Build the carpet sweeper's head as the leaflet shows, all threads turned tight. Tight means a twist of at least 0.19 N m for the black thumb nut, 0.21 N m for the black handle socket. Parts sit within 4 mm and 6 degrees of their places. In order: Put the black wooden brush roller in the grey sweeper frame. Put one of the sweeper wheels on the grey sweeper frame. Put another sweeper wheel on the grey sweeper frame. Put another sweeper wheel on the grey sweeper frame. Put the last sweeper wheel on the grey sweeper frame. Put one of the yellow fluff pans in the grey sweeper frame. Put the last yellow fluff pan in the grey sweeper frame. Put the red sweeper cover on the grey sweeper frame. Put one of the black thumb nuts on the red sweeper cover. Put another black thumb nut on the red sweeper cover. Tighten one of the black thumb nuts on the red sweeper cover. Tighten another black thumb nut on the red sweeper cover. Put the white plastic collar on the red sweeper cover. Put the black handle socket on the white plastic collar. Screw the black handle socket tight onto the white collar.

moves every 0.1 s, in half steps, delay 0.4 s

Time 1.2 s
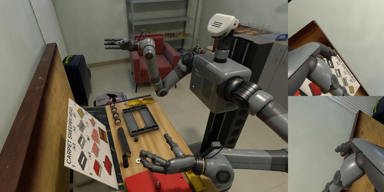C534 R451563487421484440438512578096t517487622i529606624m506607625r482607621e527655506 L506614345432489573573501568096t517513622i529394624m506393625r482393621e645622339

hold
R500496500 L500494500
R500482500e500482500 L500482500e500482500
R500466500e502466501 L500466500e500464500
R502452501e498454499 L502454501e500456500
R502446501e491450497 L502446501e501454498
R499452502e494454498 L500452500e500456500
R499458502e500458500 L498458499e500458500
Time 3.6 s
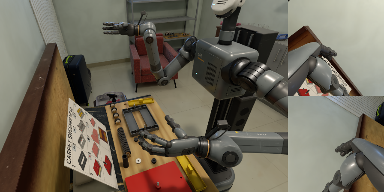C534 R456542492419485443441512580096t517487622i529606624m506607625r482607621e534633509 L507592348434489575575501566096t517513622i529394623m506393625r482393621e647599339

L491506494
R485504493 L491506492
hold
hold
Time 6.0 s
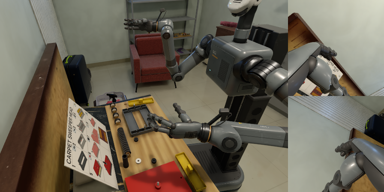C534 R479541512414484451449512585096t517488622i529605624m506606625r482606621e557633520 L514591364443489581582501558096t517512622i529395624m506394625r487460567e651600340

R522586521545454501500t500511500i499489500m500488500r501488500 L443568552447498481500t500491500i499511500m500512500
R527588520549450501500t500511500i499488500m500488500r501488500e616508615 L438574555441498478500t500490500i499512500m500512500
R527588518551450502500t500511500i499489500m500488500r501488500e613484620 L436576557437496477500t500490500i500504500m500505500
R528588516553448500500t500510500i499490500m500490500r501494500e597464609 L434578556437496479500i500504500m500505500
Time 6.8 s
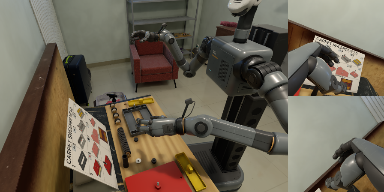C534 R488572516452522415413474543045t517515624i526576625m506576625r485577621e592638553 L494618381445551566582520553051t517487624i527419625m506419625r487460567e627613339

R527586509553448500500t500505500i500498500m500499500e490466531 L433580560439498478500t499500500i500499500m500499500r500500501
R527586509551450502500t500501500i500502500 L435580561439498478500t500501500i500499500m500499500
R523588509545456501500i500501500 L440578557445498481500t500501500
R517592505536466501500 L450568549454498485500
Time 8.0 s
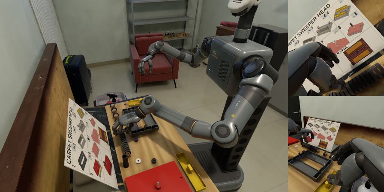C534 R502630520508580441416473452036t517521623i526573625m506573624r485573621e600628566 L465657405469595489589532531047t517485624i526422625m506421624r487460567e575621363

R500510500
R500502500
hold
hold
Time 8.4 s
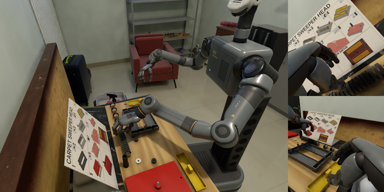C534 R501646520508581441416474452036t517521623i526573625m506573624r485573621e604632562 L465657405469595489589532531047t517485624i526422625m506421624r487460567e575621363

hold
Rt500496501i501506501m500495498r500499499
Rt499486502i501513502m500480485r501485492
Rt500477501i502524501m500474469r502473476
Rt500475498i502523499m500478458r502472459
Rt501482497m500490470r501484458
Rt500488497i501508498r500495472
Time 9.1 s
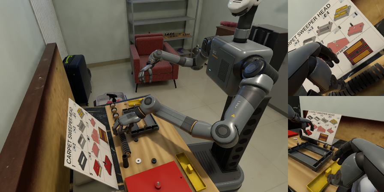C534 R501646521508581441416474452037t517520624i526574625m506572624r485573621e604632562 L465657405469595489589532531047t517485624i526422625m506421624r487460567e575621363

Rm500499494r500499488
Rm500500496r500500496
Rt500504501i500497500r500500498 L500506500
R493500496501498504500t500510502i499492501 L501524504
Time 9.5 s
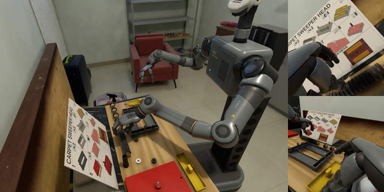C534 R501646521508581441416474452065t517491623i529602625m506544580r487541574e604632562 L465657405469595489589532531047t517485624i526422625m506421624r487460567e575621363

R482498490506494509500t500510501i499490500 L500540508500502500500
R458498477514486521500t500512501i499493499 L499544506e501508506
R436498465520478534500t500511500 L499542504
R419498456524472543500t500511500i500495499 L500538502
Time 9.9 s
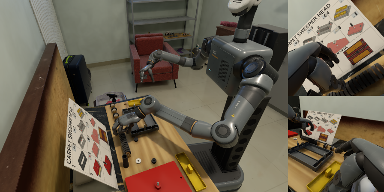C534 R501646521508581442416473452065t517490623i528599626m506543575r487541567e603632562 L465658405469595489589532531047t517485624i526422625m506421624r487460567e575622364

R412498452527470548500t500511500i499491500 L500534502
R408498451529470550500t500511500i499490500 L500528500
R408498449529470550500t500510500i499489500 L502524500t500496500i500503500m500503500
R408500449529470550500t500508500i499489500 L502520500t500495500i500505500m500505500
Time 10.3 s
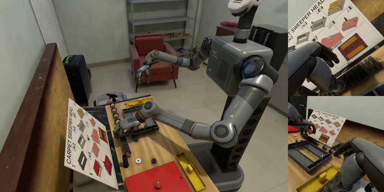C534 R490646515498587451429464439046t517504624i527589625m506543575r487540567e591632561 L465667407469595490590532530047t517485624i526422625m506421624r487460567e576624365

R408502451528470552500t500507500i499488500 L500514498t500495500
R410504452526470552500t500507500i499493500 Lt500495500i500505500m500505500
R411510454527470550500t500500499i500496499 L500502500t500499500i500505500m500505500
R419528458526472546500t500505499i499492498m500500498r500500499 L500500500t500501500i500505500m500505500
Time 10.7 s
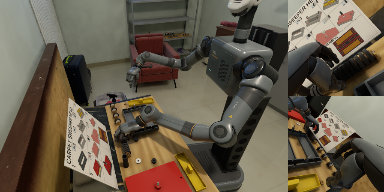C534 R470646505474591467461459417027t517517624i526577625m506543575r487540567e572629554 L466673407469595490590532530043t517483624i526423625m506423624r487460567e576626367

R432544464523478539500t500503500i500499500m500501500r500499500 Li500505500m500505500
R456540475515486525500t500504500i500496500m500501500r500500499 Lt500498500i500501500m500499500
R478528488508492514500t500500501i500503501m500500501r500500501 Lt501491498i500501499m500501499r500500499
Rt500501500 Lt501486497i500503499m500503498r500500497
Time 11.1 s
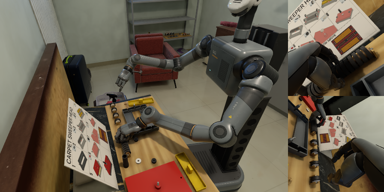C534 R449647495448582476495469405016t517522623i525567625m506543575r487540567e557624544 L466675407469595490590532530034t517480624i526429625m506429624r487460567e576626367

Rt499500500 Lt501485497i500506499m500506498
Rt500501500i500501500 Lt501488498r500500497
R500502500 Lt501488498i499507499r500500497
Lr500500497
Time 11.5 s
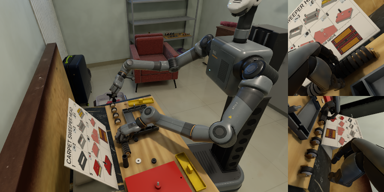C534 R440655491437575478509479403012t517526624i525565625m506544575r487540566e552623538 L465675406469595490590532530032t517479624i526430624m506430624r487460566e576626367

R498504498 L500496500r500500497
R495520495500504500500 L500486500
R491536492500506502500t500499500 L502470502r500499497
R491542492500506502500 L506442513500500498500e490482488
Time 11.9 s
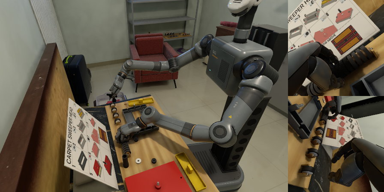C534 R440655491437575478509479403012t517526624i525566625m506544575r487540567e552623538 L465675407469595490590532530031t517478623i526431625m506431624r487460562e576626367

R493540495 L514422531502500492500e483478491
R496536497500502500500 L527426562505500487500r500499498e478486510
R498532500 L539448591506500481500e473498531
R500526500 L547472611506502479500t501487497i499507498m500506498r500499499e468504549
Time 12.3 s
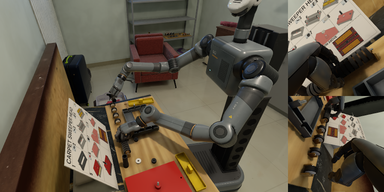C534 R439660490436574479506479403012t517526624i525566625m506544575r487540567e552624535 L466670407470595490590532530031t517478623i526431625m506431624r487459559e576624366

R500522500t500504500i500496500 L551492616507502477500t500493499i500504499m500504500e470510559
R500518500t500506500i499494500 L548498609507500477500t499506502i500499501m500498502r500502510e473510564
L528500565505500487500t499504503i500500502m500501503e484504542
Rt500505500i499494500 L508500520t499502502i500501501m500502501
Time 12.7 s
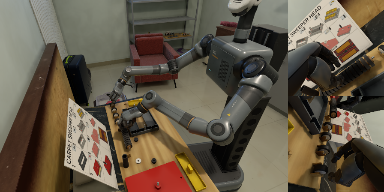C534 R438668489436574480505478402013t517526624i525566625m506544575r487540567e551624533 L473657422480598493593521531015t518468622i525437624m506436623r487458556e570623371

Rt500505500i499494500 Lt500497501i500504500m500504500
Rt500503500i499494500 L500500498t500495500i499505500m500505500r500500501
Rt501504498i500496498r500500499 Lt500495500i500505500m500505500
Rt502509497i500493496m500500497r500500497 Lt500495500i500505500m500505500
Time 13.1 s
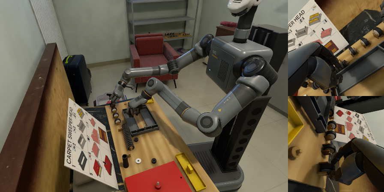C534 R438671489436574480505478402005t517531624i525561625m506544575r487540567e551624532 L481657440491600497595509531016t517470623i525437625m506437625r487460565e567624380

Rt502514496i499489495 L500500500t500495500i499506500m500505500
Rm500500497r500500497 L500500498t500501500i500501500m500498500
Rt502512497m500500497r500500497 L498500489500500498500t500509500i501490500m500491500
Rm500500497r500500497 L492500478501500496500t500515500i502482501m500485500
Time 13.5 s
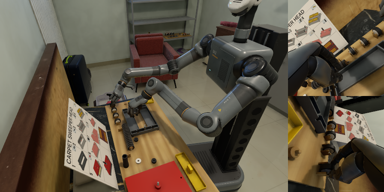C534 R438671489436574480505479402003t516531624i524558626m506544575r487540567e551624532 L481657440492600497595509531006t517465624i524442625m506442625r487460567e567624380

Rm500500497r500500497 L480502447504502493500t500517500i502481500m500483500
L468506412505502487500t500515500i501485500m500485500
Rt503509497i499490496m500500497r500500497 L462522393505502483500m500491500
Rt503505499i500494498m500500497 L462544391506502481500
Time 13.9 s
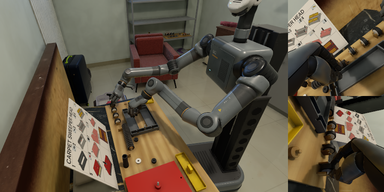C534 R438671489436574480505479402001t515533623i524558625m506544571r487540562e551624532 L481657439493600498595508531010t517467624i525441625m506439625r487460567e567624379

Rm500500497r500501498 L471548419505502487500e503486476
Rr500502499 L483536454502502492500
Rt502507498 L494518480
hold
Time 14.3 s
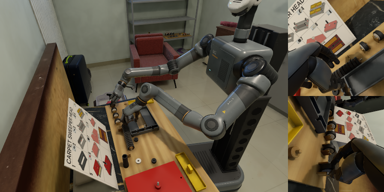C534 R438671489436574480505479402001t515533623i524558625m506544567r487540559e551624532 L474660420503600501596497529044t517484624i526423625m506422625r487460567e569621371

hold
hold
L500512500
L500524502502498500500
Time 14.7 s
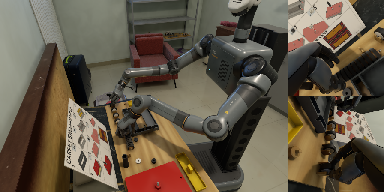C534 R438671489436574480505479402002t516532624i524558625m506544565r487542558e551624532 L471667411509600502596491528046t517484624i526422625m506422625r487460567e569620370

L502528502
L502524500
L500522500
L500518500t500495500i500504500m500503500
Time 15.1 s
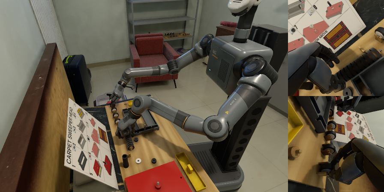C534 R438671489436574480505479402002t516532624i524558625m506544565r487542558e551624532 L471669411509600502596491528046t517484624i526422625m506422625r487460567e569621370

L500514500t500493500i499506500m500505500
L500510500i499506500m500505500
Lt500495500i499507500m500505500
L502500500t500495500i499507500m500505500
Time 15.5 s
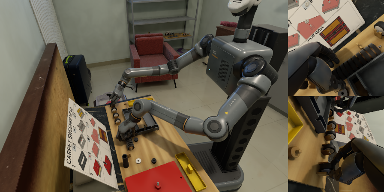C534 R438671489436574480505479402002t516532624i524558625m506544565r487542558e551624532 L471674411509600503595491529045t517484624i526422625m506422625r487460567e570622371

Lt500501500i500502499m500505500
L500500498t500497499i500504499m500501500
Lt501490498i500506499m500502499r500500498
Lt501484496i499508498m500503498r500500497
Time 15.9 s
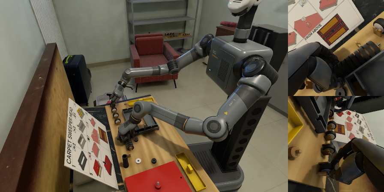C534 R438671489436574480505479402002t516532624i524558625m506544565r487542558e551624532 L471676412508600503595491529033t517478624i526429625m506428625r487460567e570623372

L500498500t501484497m500505498
L500488500i499509498m500506498r500500497
L502474500t502486497r500500497
L502448502i499510498r500500497
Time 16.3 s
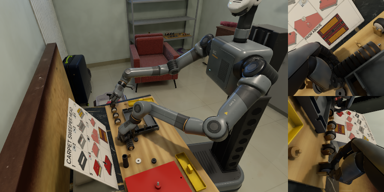C534 R438671489436574480505479402002t516532624i524558625m506544565r487542558e551624532 L471676411508600503595491529032t517479624i526431625m506430625r487460566e570623372

L504426509r500500497
L515422529500500502500
Rt502508498m500501500 L526436556499498504500r500499497e489492504
L537460583497496506500
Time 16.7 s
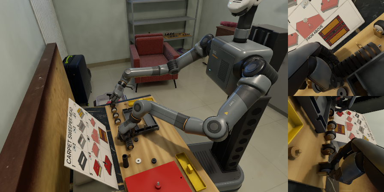C534 R438671489436574480505479402002t516532624i524558625m506544565r487542558e551624532 L471672411509600503595491529031t516477624i526430625m506430624r487460562e569622370

L545484603497496506500
L550498610499498506500r500499499
Ri499493498 L549502605499498506500
Rm500500499 L540514585497498506500
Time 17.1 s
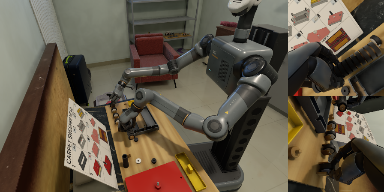C534 R438671489436574480505479402002t516532624i524558625m506544565r487542558e551624532 L475657420506600503595494530030t516477624i526430625m506430624r487459558e567620372

Rr500500499 L529524561
L514530531500500502500e501506516
L504526511
L500514500
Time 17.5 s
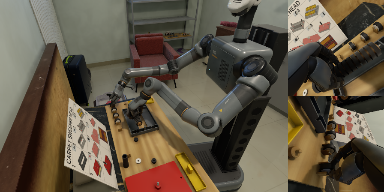C534 R438671489436574480505479402003t516532624i524558625m506545565r487542558e551625532 L485657442501600501595499532030t516477624i526430625m506430624r487458557e566625382

Rt502507498i500495498m500500501r500500501
hold
hold
Rm500500501r500500501 L500512498504498499500
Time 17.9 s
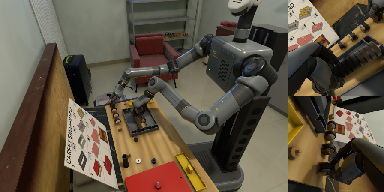C534 R438671489436574480505479402003t516532624i524558625m506545564r487542557e551624532 L488662448500600500595500532030t516477624i526430625m506430624r487458557e567626384

L502526498508498500500
L502530498506498499500
L502526500
L500522502502500500500
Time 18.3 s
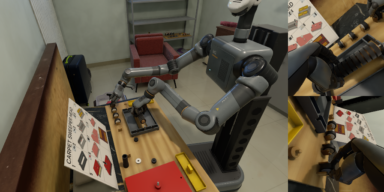C534 R438671489436574480505479402003t516532623i524558625m506545565r487542558e551624532 L488663448500600500595500532030t516477624i526430625m506430624r487458557e567626384

L500522500
L500520498
L502516498
L500510500
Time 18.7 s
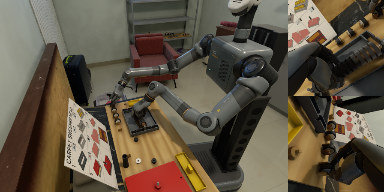C534 R438671489436574480505479402003t516532623i524558625m506545566r487542558e551624532 L488669449500600504594498533030t516477624i526430625m506430624r487458557e569629384

Ri499494498 L500508500
Rt502507498m500500499
Ri499493498r500500499
hold
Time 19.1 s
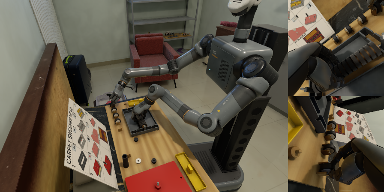C534 R438671489436574480505479402003t516532623i524558625m506545566r487542558e551624532 L488673448500600505594498533030t516477624i526430625m506430624r487458557e570630385

hold
R500486500 Lt501493499i500505499m500503499
R502470498 Lt500499500i500501500m500501500
R518450491 Lt500501500i500499500m500499500
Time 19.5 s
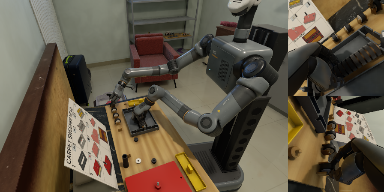C534 R438671489436574480505479402003t516532623i524558625m506545565r487542558e551624532 L488674448500600505594498533030t516477624i526430625m506430624r487458557e570630385

R538444483498498500500 Lt500501500i500498500m500498500
R569460469496498497500t502506499i499495498 L502496500t500501500i500497500m500497500
R594482455494498497500t502508498i499493497 L500494500t500502500i500497500m500497500
R606498449494496497500t502509498i499492497 L500490500t500506500i501492500m500493500r500501504
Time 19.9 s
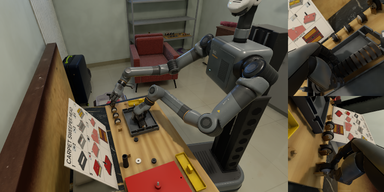C534 R438666488436574480505479402002t516532623i524558625m506545565r487542557e553625534 L488674448500600505594498533032t516479624i526430625m506429625r487458557e570630385

R597504452494496497500t502510497i499490496m500500499 L500482500t501501500i500498500m500499500r500501505
R568512466t502511497i499489496r500501499 L500468498t501505500i501495499m500495500r500501505
R536518481498498500500t502510498i499491497 L500458500r500501505e489488494
R514514491t502508498i499492497 L500464500r500501504e489488494
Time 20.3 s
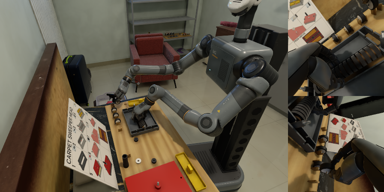C534 R452659482437575478506476403002t517533623i524558625m506545565r487542557e563631540 L488673448500600505594498533036t516480624i526427625m506427625r487458557e570630385

Rt502505499i499494498 L500478500r500500503
Rm500500501r500499501 L500490500r500500502
hold
Rm500500502r500499502
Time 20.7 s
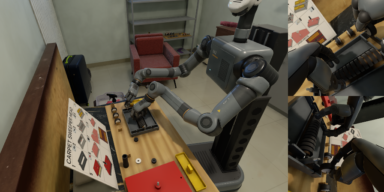C534 R467662475439575475507474404002t516533623i524558625m506545564r486543557e574637542 L488666448500600505594498533048t517486624i526421625m506420625r487460564e568628384

hold
hold
Lt500503500i501496501m500505498
R500500500 Lt500511501i501488502m500518489
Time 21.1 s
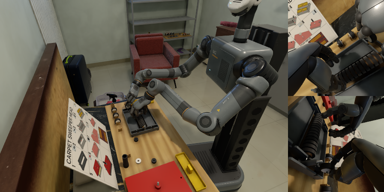C534 R468662474439575475508474404002t517533624i524558625m506545565r487542558e574637542 L488664448500600505594498533050t517487624i527420624m506420625r487460567e568627384

Lt500520500i502483501m500530472
Lt500521498i502480498m500529459
R500500500 Lt500515497m500515466
Lm500506480
Lm500501492
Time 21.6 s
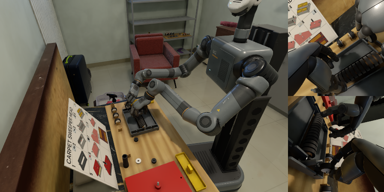C534 R467662475439575475508474404003t517533624i524558625m506545566r487542559e574637542 L488664448500600505594498533057t517498625i528408626m506440612r487460567e568627384

hold
hold
hold
hold
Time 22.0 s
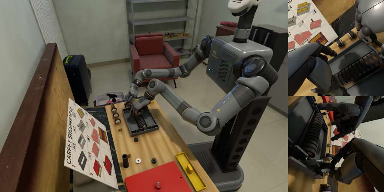C534 R467662475439575475508474404003t517533624i524558625m506545566r487542559e574637542 L488664448500600505594498533070t517512622i529395624m506456576r487460567e568627384

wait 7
R500512502 L496492499498504502500t500495501i500501500
R500524502502498500500 L490486500495510505500t500487502i499506501
R500528502504498501500 L477488502488522510500t500483501i499511501
R498522500 L465496501479534514500t500486501i499514501
R500520500 L455500499474546517500t500489500i499512500
R500518500 L449500498471552521500t500488500i499511500
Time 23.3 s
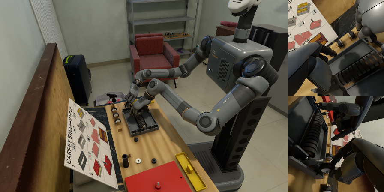C534 R467663475439575475508474404003t517533624i524558625m506545566r487542559e574637542 L487663448500600504595499532069t517511622i529395624m506456575r487460567e568627384

R500514500 L447500498469554522500t500485500i499511500
R500508502 L449502500469554522500t500487500i499512500e481464480
L447502500471554523500i499512500
Rt500506498 L447502498471554521500t500494500i499512500
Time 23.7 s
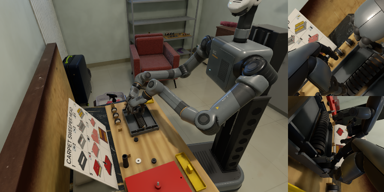C534 R467669475439575475509475403003t517533624i525558625m506545566r487542559e574638541 L479662448487599489599513503041t517492624i527412625m506456575r487460567e564621380

Rt500507498 L450502496469554521500t500501499i500504499m500500499
Rt500506498 L450502496471554521500t500494498i499508498m500501497r500500498
L452502497474550519500t500498500i500502500m500501500r500500501
R500500502t501506498i499492497 L460502498476544518500t500498500i500503500r500499500
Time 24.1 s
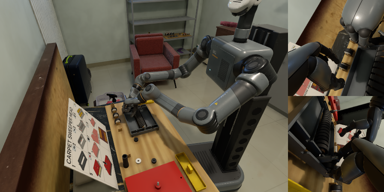C534 R467670475439575475509475403003t517533624i525559625m506545566r487542559e574638541 L468662448467592478591524465021t517478624i526425625m506456575r487460567e561615378

Rt501505499i500493498m500500499r500500499 L474502499486530511500t500495499i499506499m500500498r500500498
Rt501506498i499492497 L486502499493516507500t500501500i500499500m500499500r500500501
Rt501507498i499491497 L494500499t500497500i500503500r500501500
Rt501509498i499489496m500500499r500501499 Lt500502501i500496501m500500502r500500501
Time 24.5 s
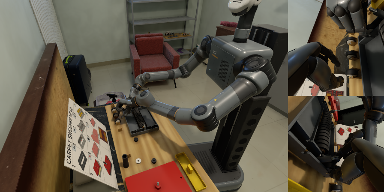C534 R467671475439575475509475403002t516533623i525559625m506545566r487542559e575638541 L455662447442578476563523426012t517474623i525434624m506457574r487460566e557609376

Rt501507498i499491497
Rt501506499i499492498m500500499
Rt501505499i499493498 L502502500
Rt500502499i500498499 L502512502
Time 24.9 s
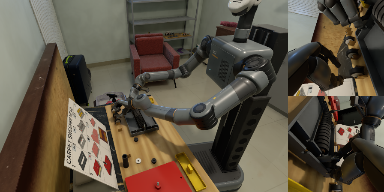C534 R467671475439575475509475403002t516534623i525559625m506545565r487542558e575638541 L452662447436574478553521418009t517472623i525436624m506456574r487460566e557609377

Rt500499500i500500499m500500501 L502524502
Rt500499500i500501500 L502528502
Rt500498500i500501500 L500526500
R500498500t500497500i500502500 L500522500e502510509
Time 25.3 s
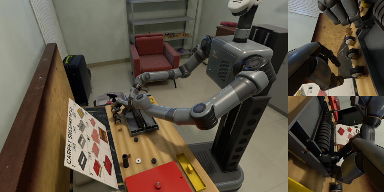C534 R467671475439575475509475403002t516534623i525559625m506545564r486543557e575638541 L452662447436574478553522418012t517473623i525433625m506456575r487460566e557609377

R500494500t500494500i500506500m500500501r500499502 L500518500t500497500i500502500
R500484500m500499505r500499505 L500512500t500495500i500504500
R498476500m500499507r500499505 L500510500i500504500
R490466498t501499500m500499507r500499505 Lt500496500i500505500
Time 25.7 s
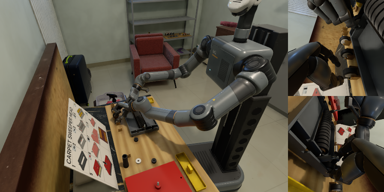C534 R467671475439575476508475403005t516532623i525561625m506545565r486543557e574638541 L452668447437574478553522418012t517473623i525433625m506456575r487460566e558613379

R476462499t501499500m500500505r500499505 Lt500496500i500505500
R447474498502500500500r500499504 Lt500496500i500505500
R421490497504502503500 Lt500501500i500505500
R411500497m500500501 L500502500t501497499i500503499
